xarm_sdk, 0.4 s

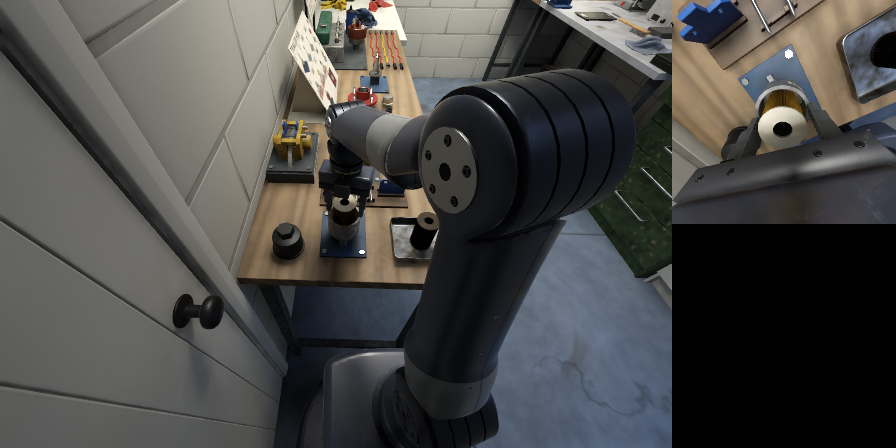R 455 129 108, 0 0 -100, -26 -97 0, 68. Base. Camera 17 154 597, 62 0 -78, 0 -100 0
arm.set_servo_cartesian([454.7, 129.3, 107.8, 179.8, 0.2, -15.1])
arm.set_gripper_position(524)
base.move(0.0, 0.0, 0.0)

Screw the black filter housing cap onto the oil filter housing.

arm.set_servo_cartesian([451.7, 139.7, 156.0, 180.2, 0.3, -14.2])
arm.set_gripper_position(771)
base.move(0.0, -0.1, 0.0)
